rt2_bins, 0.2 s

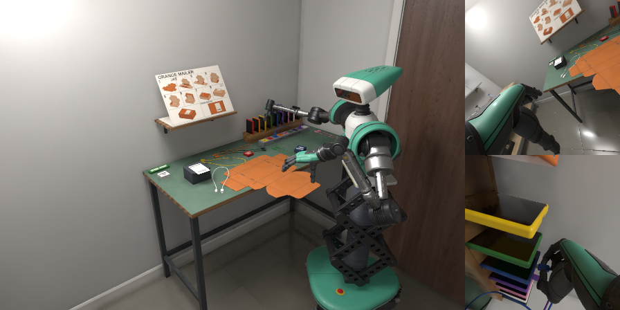R 392 -834 1026, -64 -62 -46, 68 -73 4, 0, tips 15 36 105, 19 56 110, 7 45 63, -10 43 56, -22 42 50. L 370 342 1124, 24 -13 -96, -84 46 -27, 96, tips 15 12 123, 21 -106 124, 4 -106 125, -13 -107 122, -28 -104 102. Base. Camera 552 1536 1763, 7 -91 -42, -100 -5 -4

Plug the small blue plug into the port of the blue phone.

0 128 128 137 129 128 128 255 128 127 129 128 129 128 128 128 128 128 128 128 128 128 128 128 128 128 128 128 128 0 128 128 128 128 128 128 128 128 128 128 128 128 128 128 128 128 128 128
